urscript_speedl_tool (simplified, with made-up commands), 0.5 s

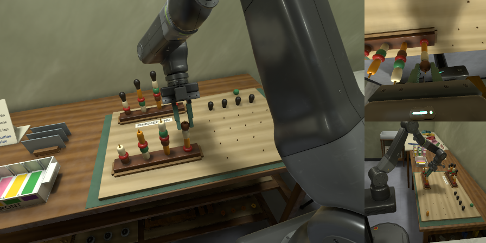R -26 381 473, 9 87 -49, 98 0 18, 27. Base. Camera 533, -6 61 79, 100 9 0

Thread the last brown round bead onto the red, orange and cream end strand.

speedl(in_tool([0.001, 0.000, 0.003, 0.00, 0.00, 0.00]), a=5)
rq_move(165)
set_base([0.000, 0.000, 0.000])
